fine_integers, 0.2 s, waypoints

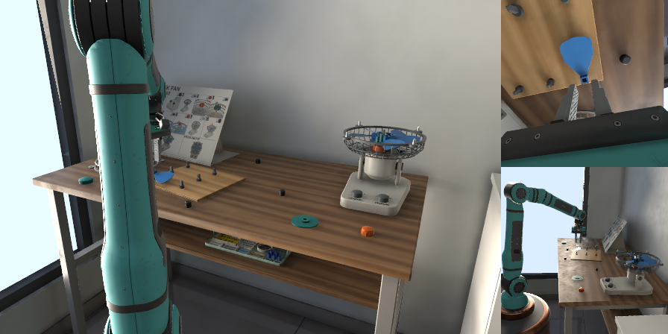R 610 187 80, 2 5 -100, -88 48 0, 24. Base. Camera -497 -293 441, 94 14 -32, 14 -99 0
61012,18659,7992,-15851,26575,474,2363,0,0,0

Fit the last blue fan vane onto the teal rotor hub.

61033,18586,5462,-15856,26580,476,2424,13,11,-1
